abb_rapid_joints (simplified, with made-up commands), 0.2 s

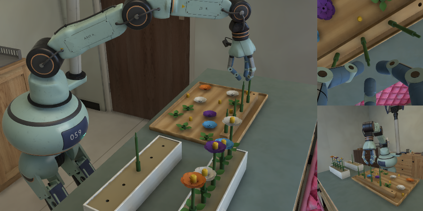R joints -30 53 38 -4 73 2, 614 352 190, 14 8 -99, 87 47 16, 20, tips 0 -18 146, 16 9 147, -15 9 147. Torso joints 274. Base. Camera 911 -841 699, -43 77 -46, 88 48 -3
MoveAbsJ [-29.8,52.8,37.7,-3.9,73.3,1.5], v10, fine, tool0;
g_MoveTo 20.2;
Set_thumb [0.0,-18.3,146.4];
Set_index [15.9,9.0,146.8];
Set_middle [-15.4,8.9,146.8];
Set_torso [273.7];
Set_base [0.0,0.0,0.0];

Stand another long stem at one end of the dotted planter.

MoveAbsJ [-29.6,54.0,39.3,-3.8,71.1,1.5], v150, fine, tool0;
g_MoveTo 20.8;
Set_thumb [0.0,-18.4,146.4];
Set_index [16.4,9.6,146.9];
Set_middle [-15.3,8.8,146.9];
Set_base [-0.1,0.1,0.0];
